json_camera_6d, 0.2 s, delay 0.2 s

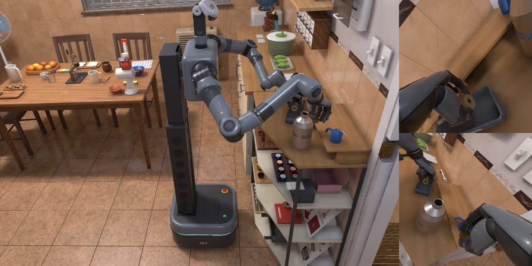R 527 -65 1446, 6 82 56, 80 -38 47, 13, tips 17 34 122, 25 62 124, 6 64 124, -14 59 121. L 550 -150 1853, 15 74 66, -97 -2 23, 14, tips 16 -25 123, 25 -67 125, 6 -45 63, -14 -43 56. Base. Camera 1036, -6 -83 -56
{"right": {"position": [0.527, -0.065, 1.446], "rotation": [-0.601, -0.418, 0.681, 0.797, -0.382, 0.468], "gripper": 0.013, "thumb": [0.017, 0.034, 0.122], "index": [0.025, 0.062, 0.124], "middle": [0.006, 0.064, 0.124], "ring": [-0.014, 0.059, 0.121]}, "left": {"position": [0.550, -0.150, 1.853], "rotation": [-0.182, 0.672, -0.718, -0.973, -0.015, 0.232], "gripper": 0.014, "thumb": [0.016, -0.025, 0.123], "index": [0.025, -0.067, 0.125], "middle": [0.006, -0.045, 0.063], "ring": [-0.014, -0.043, 0.056]}, "base": [0.000, 0.000, 0.000]}

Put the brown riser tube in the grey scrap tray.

{"right": {"position": [0.527, -0.065, 1.446], "rotation": [-0.601, -0.418, 0.681, 0.797, -0.382, 0.468], "gripper": 0.000, "thumb": [0.021, 0.057, 0.113], "index": [0.024, 0.045, 0.117], "middle": [0.006, 0.053, 0.119], "ring": [-0.014, 0.059, 0.121]}, "left": {"position": [0.552, -0.119, 1.871], "rotation": [-0.173, 0.666, -0.726, -0.973, 0.000, 0.232], "gripper": 0.001, "thumb": [0.022, -0.048, 0.116], "index": [0.023, -0.044, 0.117], "middle": [0.006, -0.045, 0.063], "ring": [-0.013, -0.043, 0.056]}, "base": [0.000, 0.000, 0.000]}
